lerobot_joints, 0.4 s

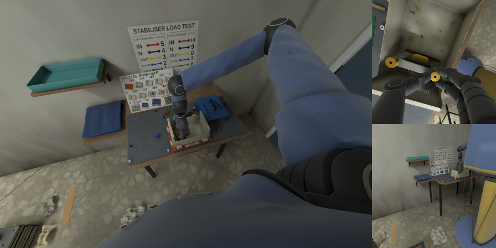R joints 94 34 -114 126 -70 -9 -17, 563 -128 898, -1 0 -100, -96 -27 1, 10, tips 0 -18 175, 15 15 177, -15 14 178. Torso joints 779. Base. Head -17 53. Camera 128 -28 1587, 58 -18 -80, -30 -96 0
{"j1.pos": 94.5, "j2.pos": 34.5, "j3.pos": -114.1, "j4.pos": 125.6, "j5.pos": -70.3, "j6.pos": -9.1, "j7.pos": -16.7, "grip.pos": 7, "thumb_x.pos": 0.0, "thumb_y.pos": -17.9, "thumb_z.pos": 175.5, "index_x.pos": 15.2, "index_y.pos": 15.2, "index_z.pos": 177.3, "middle_x.pos": -15.2, "middle_y.pos": 14.2, "middle_z.pos": 177.9, "t1.pos": 779.3, "forward.pos": 0.0, "left.pos": 0.0, "turn_left.pos": 0.0, "pan.pos": -17.2, "tilt.pos": 52.6}

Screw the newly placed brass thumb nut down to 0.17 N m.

{"j1.pos": 93.9, "j2.pos": 35.2, "j3.pos": -111.7, "j4.pos": 126.1, "j5.pos": -72.5, "j6.pos": -8.5, "j7.pos": 28.1, "grip.pos": 0, "thumb_x.pos": 0.0, "thumb_y.pos": 0.4, "thumb_z.pos": 167.5, "index_x.pos": 15.2, "index_y.pos": 0.9, "index_z.pos": 171.0, "middle_x.pos": -15.2, "middle_y.pos": -2.8, "middle_z.pos": 170.8, "t1.pos": 768.5, "forward.pos": 0.0, "left.pos": 0.0, "turn_left.pos": 0.0, "pan.pos": -17.2, "tilt.pos": 52.6}
